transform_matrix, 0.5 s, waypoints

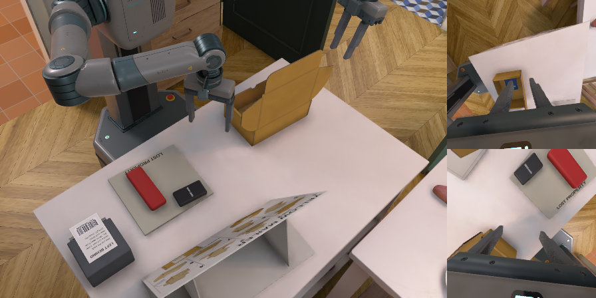R 618 -154 124, 0 0 -100, -88 -47 0, 101. L 758 246 256, -3 -21 -98, 99 -16 0, 45. Base. Camera 1186 -677 1021, -42 43 -80, 69 72 3
right matrix: 0.469 -0.883 0.002 0.618 -0.883 -0.469 0.004 -0.154 -0.002 -0.004 -1.000 0.124; gripper: 0.101
left matrix: 0.157 0.987 -0.033 0.758 0.965 -0.161 -0.207 0.246 -0.210 0.001 -0.978 0.256; gripper: 0.045
base: 0.000 0.000 0.000

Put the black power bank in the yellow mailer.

right matrix: 0.913 -0.408 -0.003 0.688 -0.408 -0.913 -0.001 -0.279 -0.002 0.002 -1.000 0.104
left matrix: 0.157 0.987 -0.033 0.758 0.965 -0.161 -0.206 0.245 -0.208 0.000 -0.978 0.256
